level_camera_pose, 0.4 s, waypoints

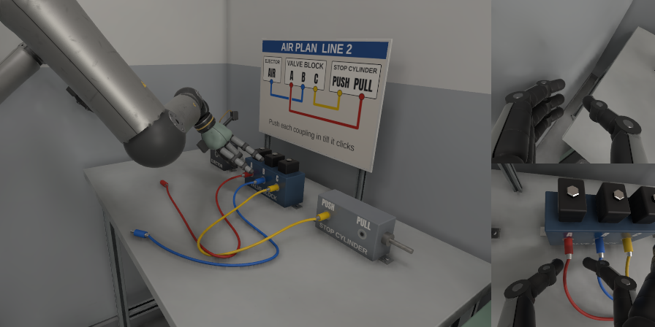R -19 340 932, 56 80 19, 56 -20 -81, 26, tips 0 -23 145, 23 102 129, 0 21 147, -23 103 129. L -508 218 1184, 25 77 59, 92 1 -39, 24, tips 0 22 145, 23 -20 147, 0 -20 147, -23 -20 147. Base. Camera 431, 1 34 94, 100 -2 0
R495585483556580519556480419026t500500500i500500500m500500500r500500500 L373555546525577559592501461024t500500500i500500500m500500500r500500500 B500500500

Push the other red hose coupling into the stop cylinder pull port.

R488575485556578528570473434025r500499500 L373555546525577559592501461025i500499499m500499499r500499499
